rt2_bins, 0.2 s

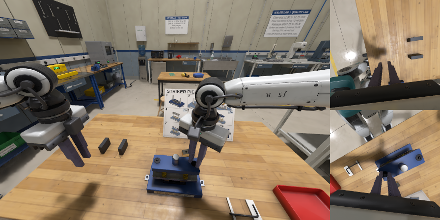R 415 -70 144, 0 0 -100, 57 82 0, 18. L 358 303 178, 0 0 -100, 100 2 0, 20. Base. Camera 160 10 499, 86 9 -51, 11 -99 0

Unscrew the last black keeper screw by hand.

0 128 128 128 128 128 39 220 128 128 128 128 128 128 214 128 128 128
